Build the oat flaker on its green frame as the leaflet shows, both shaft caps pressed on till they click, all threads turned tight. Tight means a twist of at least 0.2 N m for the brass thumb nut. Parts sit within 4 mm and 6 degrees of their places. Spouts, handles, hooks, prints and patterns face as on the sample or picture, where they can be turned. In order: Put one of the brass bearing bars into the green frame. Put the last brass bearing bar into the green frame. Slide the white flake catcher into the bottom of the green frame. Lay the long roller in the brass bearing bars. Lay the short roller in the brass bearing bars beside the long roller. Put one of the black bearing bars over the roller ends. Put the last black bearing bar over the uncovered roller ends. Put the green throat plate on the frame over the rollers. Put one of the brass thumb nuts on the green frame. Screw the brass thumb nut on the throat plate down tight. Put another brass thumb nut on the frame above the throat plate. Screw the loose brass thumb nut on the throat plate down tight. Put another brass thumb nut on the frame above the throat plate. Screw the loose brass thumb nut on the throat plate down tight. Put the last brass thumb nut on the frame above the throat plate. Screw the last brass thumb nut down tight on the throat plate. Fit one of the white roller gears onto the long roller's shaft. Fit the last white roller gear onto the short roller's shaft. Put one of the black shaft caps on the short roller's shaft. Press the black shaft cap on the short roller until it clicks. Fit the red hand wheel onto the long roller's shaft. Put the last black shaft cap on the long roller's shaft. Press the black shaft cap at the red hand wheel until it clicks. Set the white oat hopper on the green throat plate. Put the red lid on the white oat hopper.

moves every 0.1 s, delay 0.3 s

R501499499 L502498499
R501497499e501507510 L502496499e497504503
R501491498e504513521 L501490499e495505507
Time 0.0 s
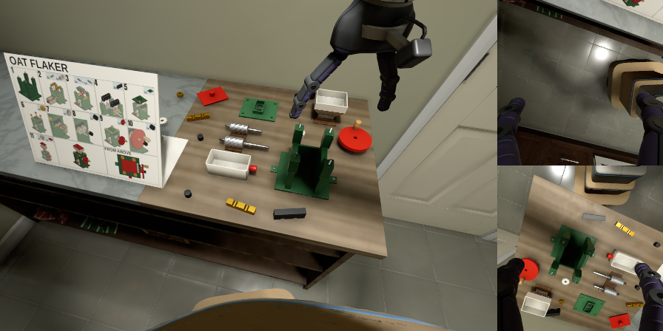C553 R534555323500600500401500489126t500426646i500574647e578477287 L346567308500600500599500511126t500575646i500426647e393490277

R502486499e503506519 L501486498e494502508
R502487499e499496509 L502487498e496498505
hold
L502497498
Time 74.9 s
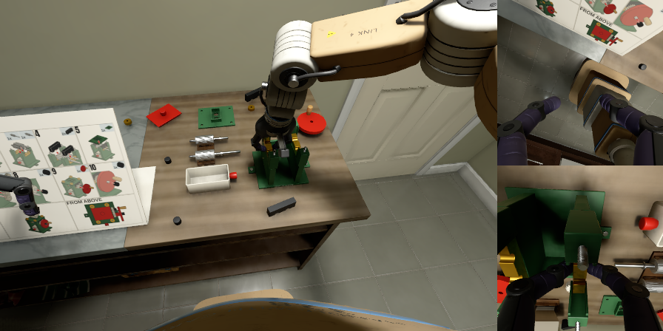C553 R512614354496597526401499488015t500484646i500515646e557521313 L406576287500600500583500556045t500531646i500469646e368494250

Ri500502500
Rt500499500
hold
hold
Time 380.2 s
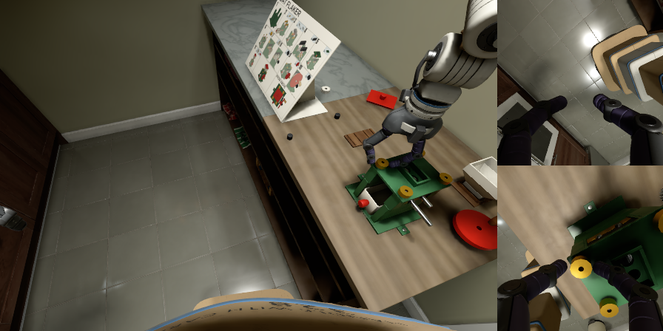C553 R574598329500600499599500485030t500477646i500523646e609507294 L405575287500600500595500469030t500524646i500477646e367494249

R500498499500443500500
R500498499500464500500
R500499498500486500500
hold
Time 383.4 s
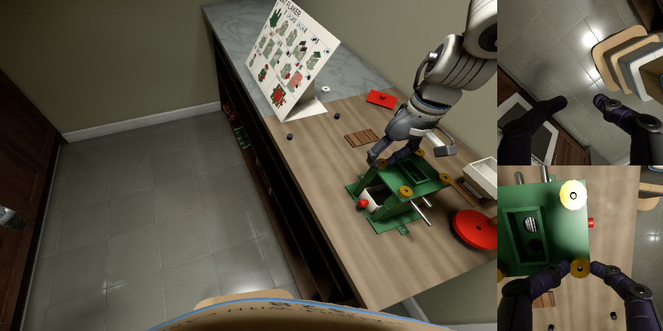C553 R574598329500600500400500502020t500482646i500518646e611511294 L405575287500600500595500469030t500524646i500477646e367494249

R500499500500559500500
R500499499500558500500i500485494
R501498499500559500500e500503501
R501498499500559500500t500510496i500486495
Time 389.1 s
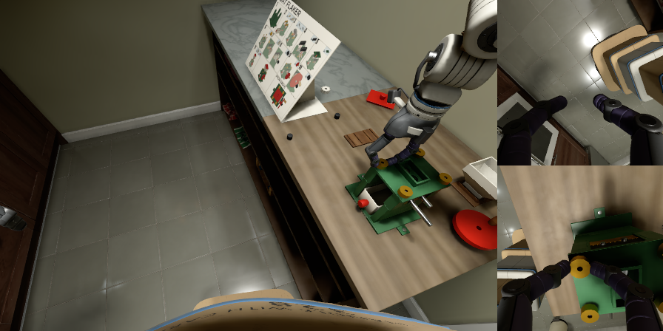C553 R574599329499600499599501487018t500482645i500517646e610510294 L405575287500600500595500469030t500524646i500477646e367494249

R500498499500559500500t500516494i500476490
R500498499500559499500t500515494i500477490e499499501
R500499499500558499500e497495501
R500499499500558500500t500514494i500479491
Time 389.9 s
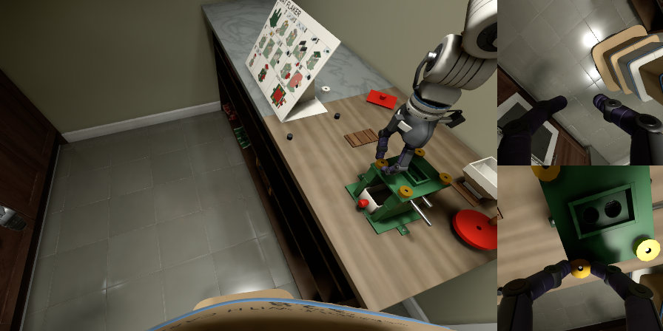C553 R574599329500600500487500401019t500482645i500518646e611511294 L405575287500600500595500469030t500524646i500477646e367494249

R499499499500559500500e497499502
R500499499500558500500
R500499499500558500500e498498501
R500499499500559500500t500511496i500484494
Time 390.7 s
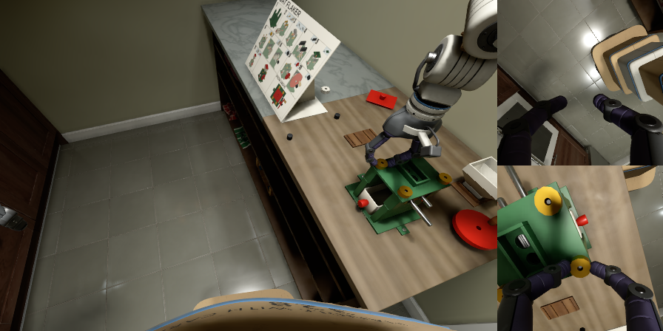C553 R574599329500600500403500525019t500482646i500517646e611511294 L405575287500600500595500469030t500524646i500477646e367494249

R500499499500559500500t500512495i500485494
R500499499500559500500t500513495i500483493
R500499499500555500500e500503501
R500499499500535500500i500482493
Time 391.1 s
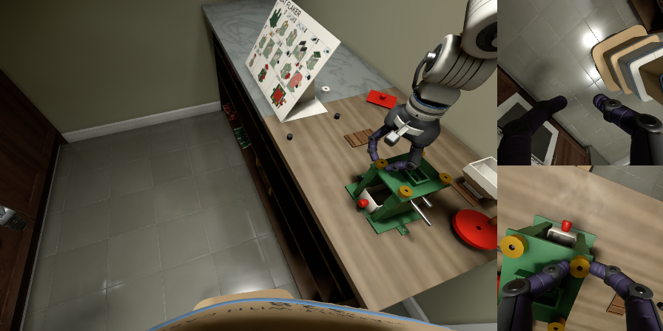C553 R574599329500600500452500588019t500481646i500517646e610511295 L405575287500600500595500469030t500524646i500477646e367494250

R500498499t500514495
hold
hold
R500499499500498500500t500507498i500491497
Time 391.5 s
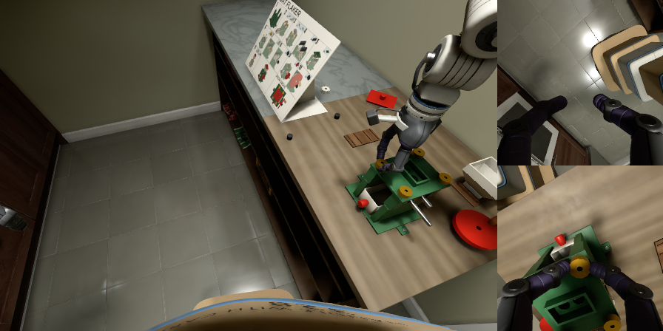C553 R574599329500600500523500597019t500482646i500517646e610512295 L405575287500600500595500469030t500524646i500477646e367494249

R500499499500494500500t500500499i500499500
R500499499501483500500t500498500i500502500
R500499499501471500500t500496500i500504500
R500499499500457500500
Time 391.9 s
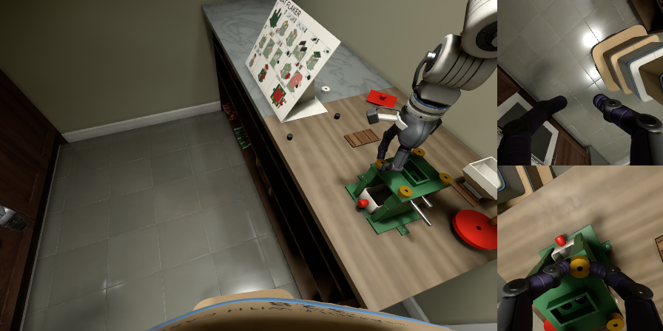C553 R574599329500600499523501597019t500482646i500517646e611512295 L405575287500600500595500469030t500524646i500477646e367494249

R500499498500448500500i500502500e497494500
R500498498500444500500
R500498498500442500500i500501500
R500498498500443500500
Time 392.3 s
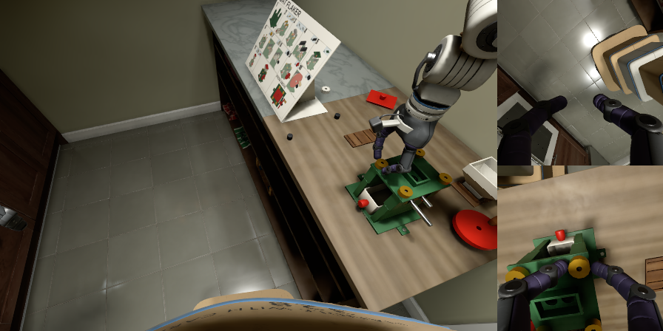C553 R574599329500600500484500599027t500477646i500521646e611512295 L405575287500600500595500469030t500524646i500477646e367494249

R500499499500444500500t500499500i500501500e496494501
R500499499500444500500i500501500
R500499499500442500500
R500498499500442500500
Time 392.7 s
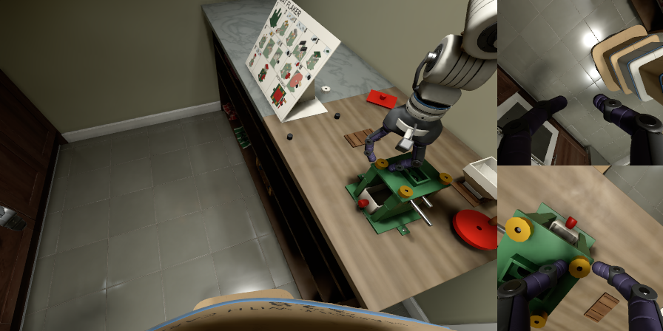C553 R574598329500600500412500548029t500477646i500522646e610509294 L405574287500600500595500469030t500524646i500477646e367494249

R501498499500443500500
R501499499500443500500
R500499498500442500500
R500499498500443500500
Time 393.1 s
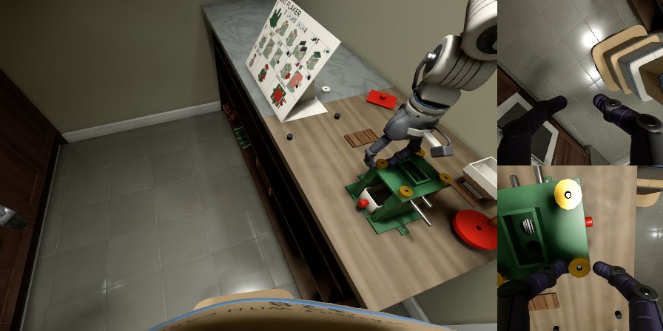C553 R574599329500600500403500477030t500476646i500523646e609508294 L405575287500600500595500469030t500524646i500477646e367494249

R500499499500444501500
R500499499500442501500e501504501
R500498499501442500500
R500499499501442500500
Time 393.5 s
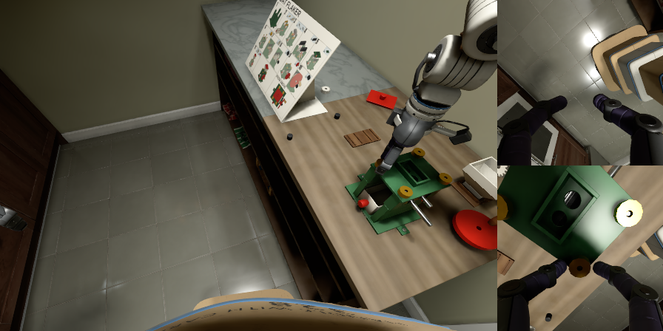C553 R574599329500600499459500409030t500476646i500523646e609506294 L405575287500600500595500469030t500524646i500477646e367494249

R500499499500442500500
R500499499500443500500e500501501
R500498499500443500500
R501498498500443500500
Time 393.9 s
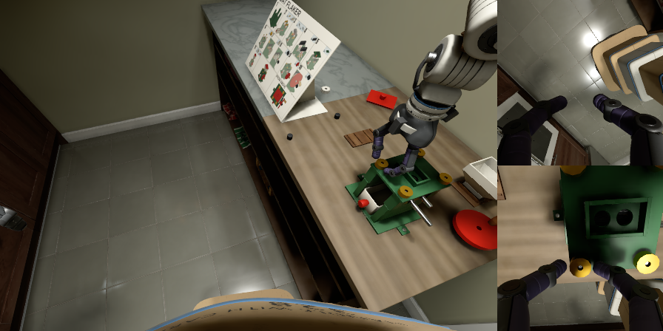C553 R574599329500600500530500405030t500476646i500523646e609507294 L405575287500600500595500469030t500524646i500477646e367494249

R501498499500443501500
R500499499500444501500e501503501
R500499499501443500500
R500499498501443500500
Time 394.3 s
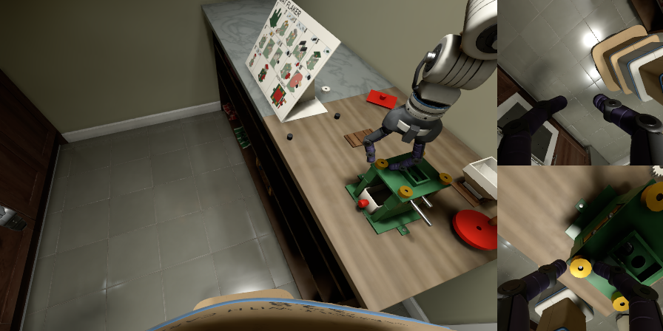C553 R574599329500600499591500458030t500476646i500523646e609507294 L405575287500600500595500469030t500524646i500477646e367494249

R500499499500447500500
R500499499500466500500
hold
hold
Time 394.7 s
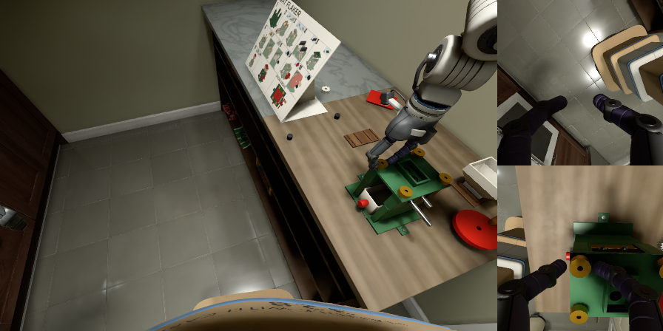C553 R574599329500600500589500547030t500476646i500523646e609507294 L405575287500600500595500469030t500524646i500477646e367494249

R500498499500500500500
hold
Rt500505500i500496500
R500499499500501500500
R501499499500503500500t500505500
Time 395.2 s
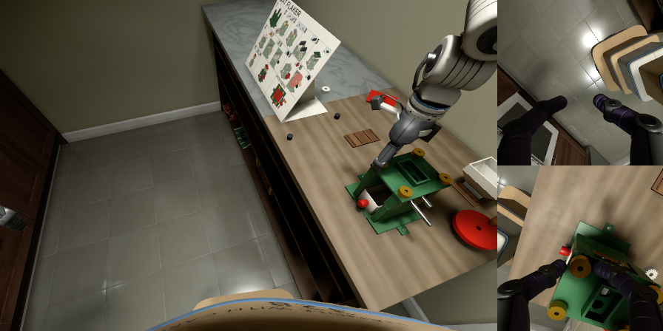C553 R574599329500600500577500564030t500476646i500523646e609506294 L405575287500600500595500469030t500524646i500477646e367494249

R501499498500506500500t500505500i500496500
R500499498500511500500t500506498i500492498
R500499499500523500500t500516493i500477490
R501499499500536500500t500525487i500465480
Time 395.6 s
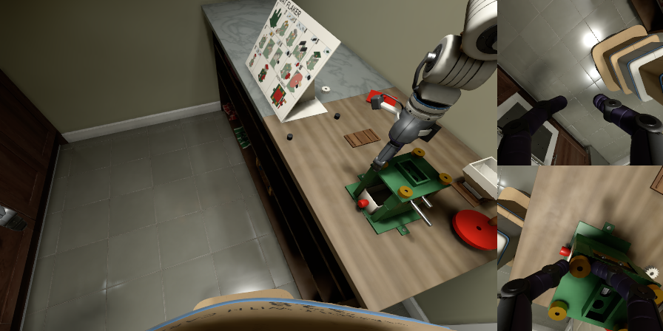C553 R574599329500600500579500562023t500480646i500520646e609507294 L405575287500600500595500469030t500524646i500477646e367494249

R501499499500546500500t500523488i500466481e500502501
R501498499500553500500t500517493i500475489
R500498499500555500500t500515493i500477490
R500498499500555500500t500518491i500473487
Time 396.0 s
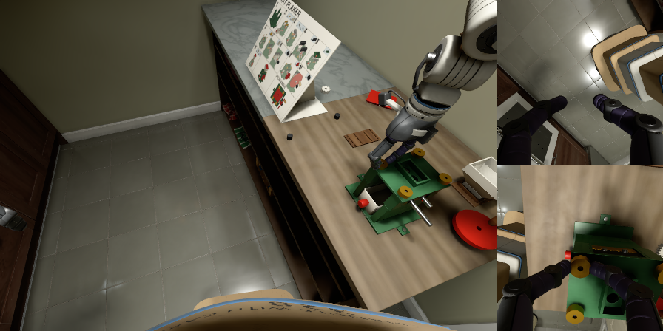C553 R574599329500600499596500527018t500483645i500517645e609508294 L405575287500600500595500469030t500524646i500477646e367495249

R501498499500555499500t500521490i500468484
R500498499500556499500t500524487i500465480e499502502
R500498498500556500500t500527486i500462477
R500498498500556500500t500528484i500460475
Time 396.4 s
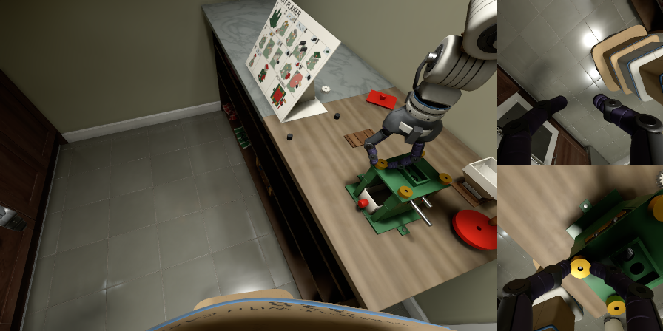C553 R574599329500600500582500443018t500483645i500517646e610510294 L405575287500600500595500469030t500524646i500477646e367495249

R500498498500555500500t500528485
R500498499500556500500e498502502
R500498498500555500500e496495501
R500498498500556500500
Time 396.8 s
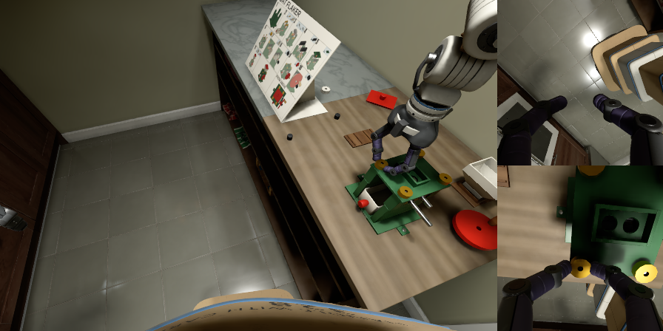C553 R574599329500600500525500403017t500483645i500517645e611511294 L405575287500600500595500469030t500524646i500477646e367495249

R500498499500555500500
R500498499499556500500e498502502
R499498499499556500500
R499498499500556499500e496496502
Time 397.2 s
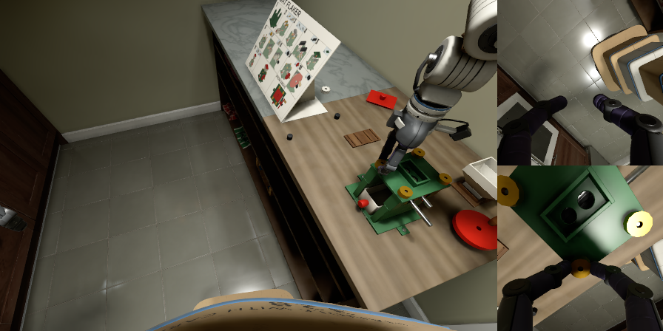C553 R574599329499600500448500414017t500483645i500517645e611511294 L405575287500600500595500469030t500524646i500477646e367495249

R499498499500557499500
R499498499500555500500e498499501
R500498499500551500500t500523489i500466482
R500498499500545500500t500522489i500467482
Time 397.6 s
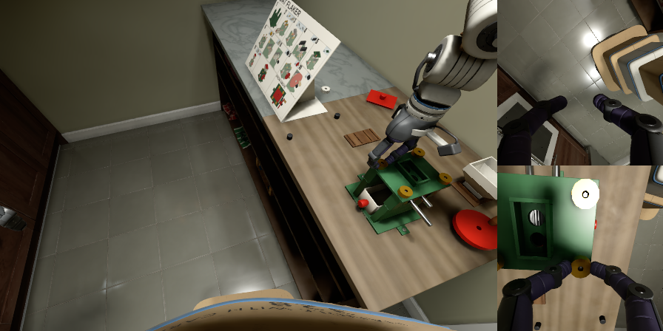C553 R574599329500600500402500478017t500483645i500517645e610512294 L405574287500600500595500469030t500524646i500477646e367495249

R500498499500538500500t500525487i500463478e498497501
R499498499500529500500t500528485i500460475
R499498499500517500500
R499498499500507500500
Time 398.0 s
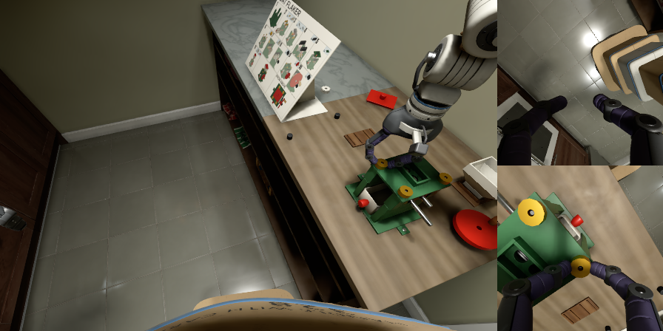C553 R574599329500600499411500545018t500483645i500517645e611512294 L405574287500600500595500469030t500524646i500477646e367494249

hold
hold
Rt500522490i500468483
Rt500508497i500488496
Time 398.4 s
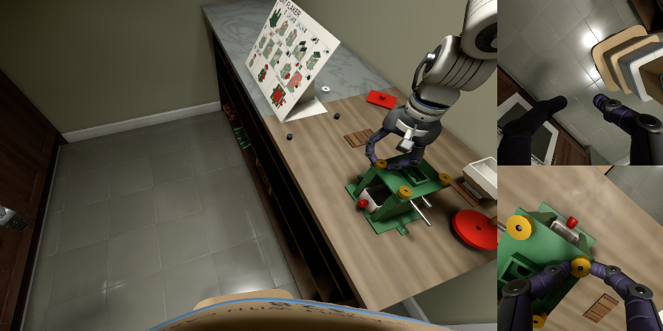C553 R574599329500600499422500562018t500483645i500517645e610511294 L405575287500600500595500469030t500524646i500477646e367495249

Rt500499500i500501500
Rt500497500i500503500
Ri500503500
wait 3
R501488499501499500500t500491500i500508501
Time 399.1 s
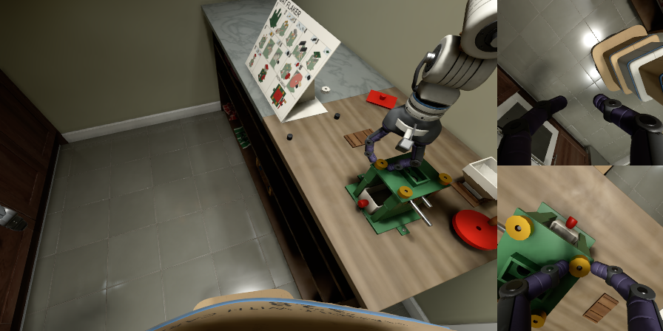C553 R574599329500600499422500563025t500479646i500520646e610511294 L405575287500600500595500469030t500524646i500477646e367495249

R504478501502496501500t500489500i500509501e501487493
R515473509504485502500t500491500
R528474519506474502500t500497500
R539485527509464502500i500502500
R543500529511458502500
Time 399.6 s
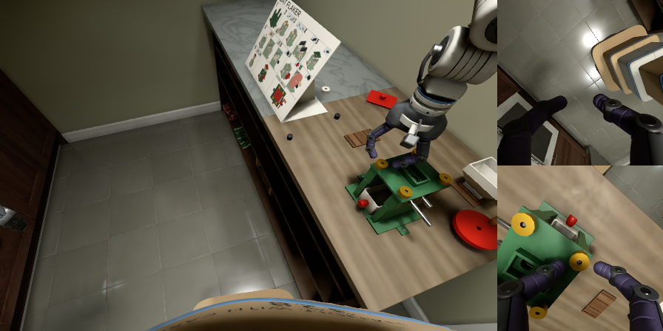C553 R574595329499600501421499561037t500472646i500525646e611509293 L405575287500600500595500469030t500524646i500477646e367494249

R544510530513455500500
R544514530514455498500
R542515529514460497500e510522497
R538514527512466497500e506523501
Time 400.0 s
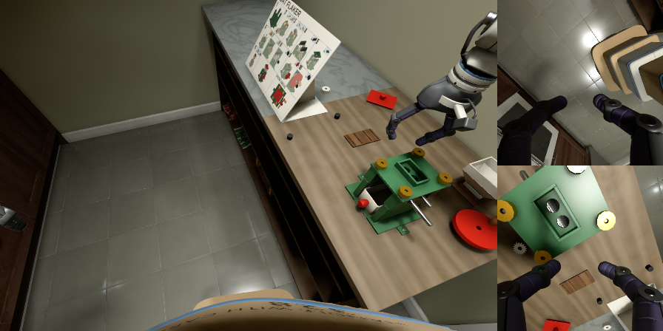C553 R591589341492599512401490510044t500469646i500529647e620510284 L405575287500600500595500469030t500524646i500477646e367494249

R530511520509477497500e501517505
R520507514506486498500e498510506
R509502507504494499500
hold
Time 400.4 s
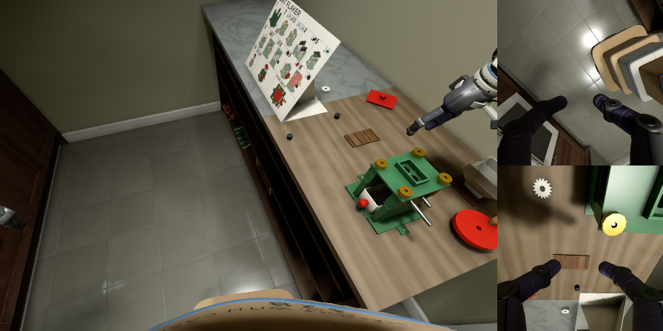C553 R605595352486597522408495460044t500469646i500530647e622517284 L405574287500600500595500469030t500524646i500477646e367494249

hold
hold
hold
hold
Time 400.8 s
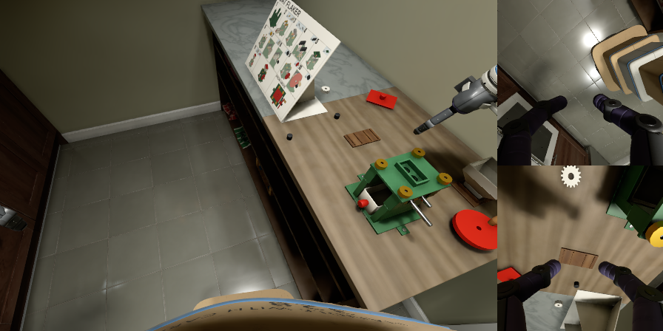C553 R611597356484595525414499449044t500469646i500530647e622519284 L405575287500600500595500469030t500524646i500477646e367494249

hold
R498499498
hold
hold
hold
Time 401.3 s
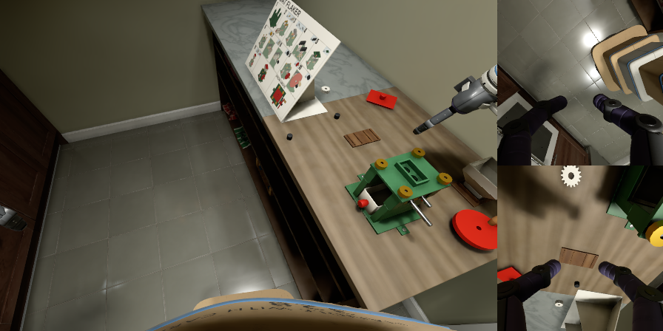C553 R611597356484595526414500449044t500469646i500530647e622519284 L405575287500600500595500469030t500524646i500477646e367494249

B501500500
B504501500
B509502501
B515503501
B520503501
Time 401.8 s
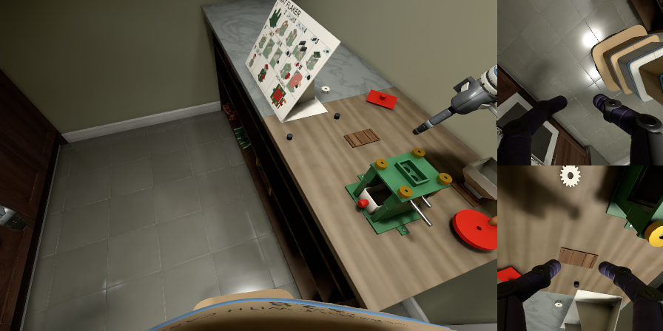C553 R611597356484595526414500449044t500469646i500530647e622519284 L405574287500600500595500469030t500524646i500477646e367494249

B525504500
B529505501
B533506501
B537507501
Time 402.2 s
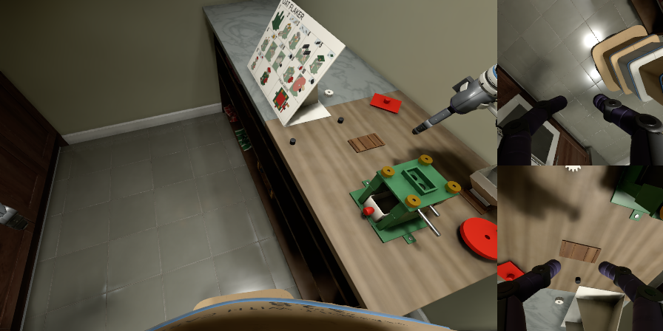C553 R611597356484595525414500449044t500469646i500530647e622519284 L405575287500600500595500469030t500524646i500477646e367494249

R499498499 B540507501
B542508501
B545508501
B548509502
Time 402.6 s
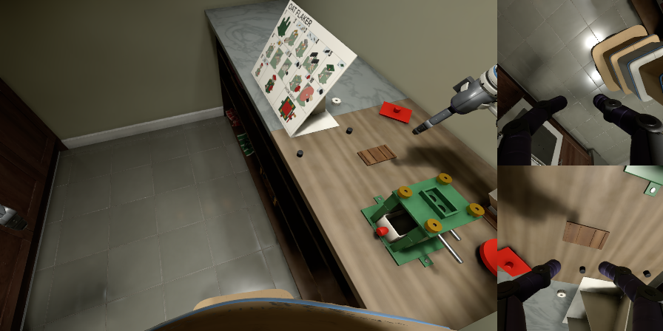C553 R611597356484595526414500449044t500469646i500530647e622519285 L405575287500600500595500469030t500524646i500477646e367494250

B548509502
B547508501
B549508501
B549509502
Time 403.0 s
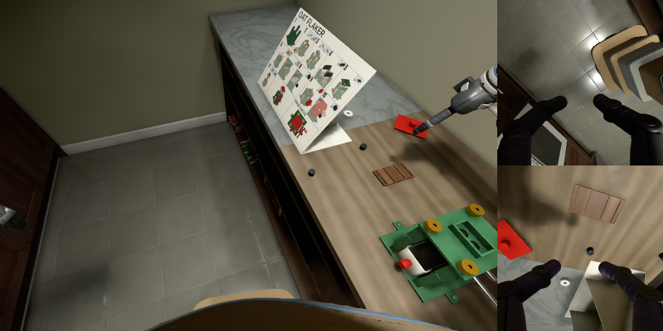C553 R611597356484595525414500449044t500469646i500530647e623519282 L405575287500600500595500469030t500524646i500477646e368494247

B548509502
B545508501
B543508501
B540507501
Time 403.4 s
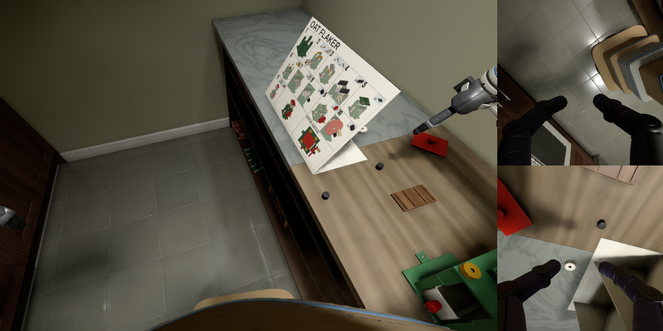C553 R611597356484595525414500449044t500469646i500530647e622519284 L405575287500600500595500469030t500524646i500477646e367494249

B537507501
B534506501
B529505501
B526504501
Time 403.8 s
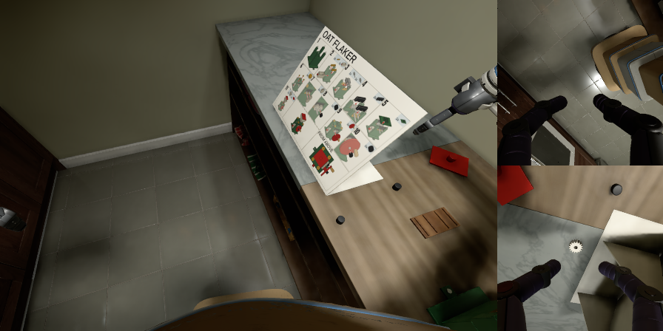C553 R611597356484595526414500449044t500469646i500530647e623519284 L405574287500600500595500469030t500524646i500477646e367494249

B520504501
B515503501
B510502500
B505501500
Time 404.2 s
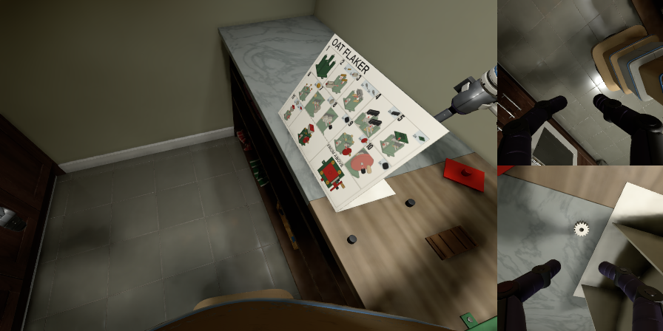C553 R611597356484595525414500449044t500469646i500530647e623519282 L405575286500600500595500469030t500524646i500477646e367494247

hold
hold
hold
hold
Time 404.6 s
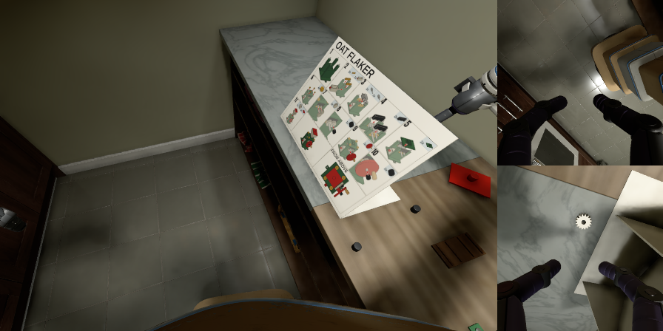C553 R611597355484595526414500449044t500469646i500530647e623519283 L405574286500600500595500469030t500524646i500477646e367494249

R499507498
R499517497
R500528495
R500535494
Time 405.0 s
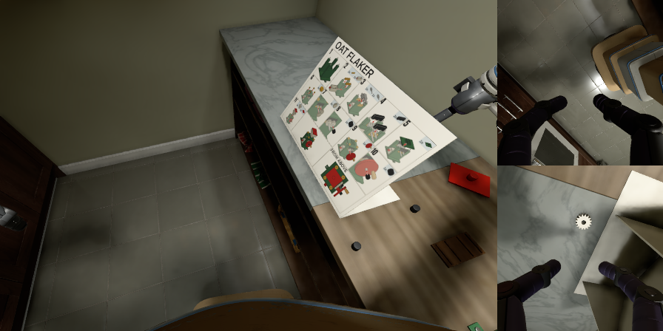C553 R611597356484595526414500449044t500469646i500530647e622519284 L405575287500600500595500469030t500524646i500477646e367494249

R500539493
R500537494
R500528495
R499518496
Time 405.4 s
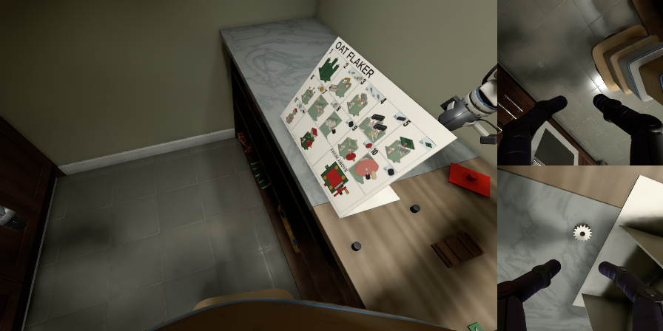C553 R611611354484596525414499449044t500469646i500530647e623524284 L405575287500600500595500469030t500524646i500477646e367494249

R499508497500500499500
hold
hold
hold
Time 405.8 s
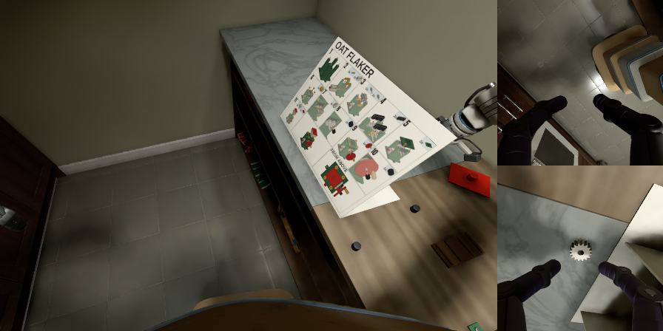C553 R611622353485596525414500449044t500469646i500530647e623530285 L405574287500600500595500469030t500524646i500477646e367494249

hold
R500498498
hold
R500498499
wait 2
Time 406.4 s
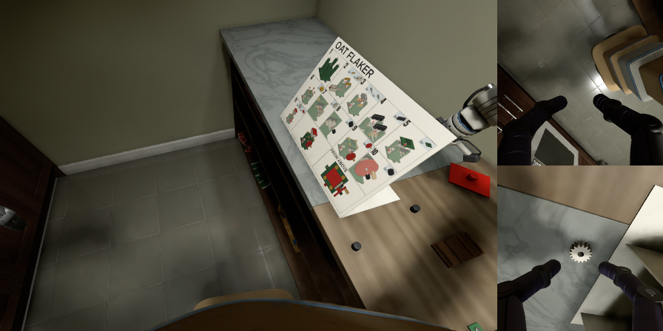C553 R611622353485596525414500449044t500469646i500530647e623530285 L405575287500600500595500469030t500524646i500477646e367494249

hold
R497507501
R495516503
R494521505
R494521506501499500500
R496517504
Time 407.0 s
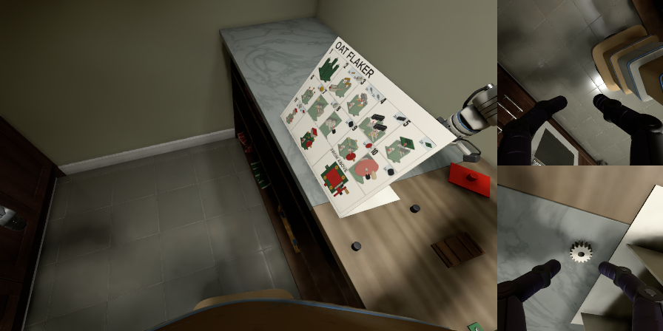C553 R610624354485596525414500449044t500469646i500530647e622532287 L405575287500600500595500469030t500524646i500477646e367494249

R497512502
R498506501
hold
hold
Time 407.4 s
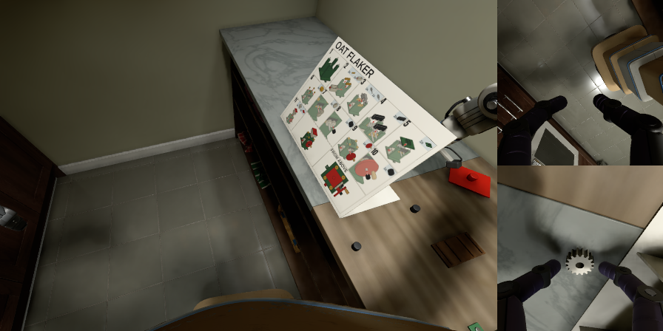C553 R609633356485596525414500448044t500469646i500530647e619537290 L405575287500600500595500469030t500524646i500477646e367494249

hold
Rt500504500i500495500
hold
Rt500504500i500495500
Rt500504500i500495500
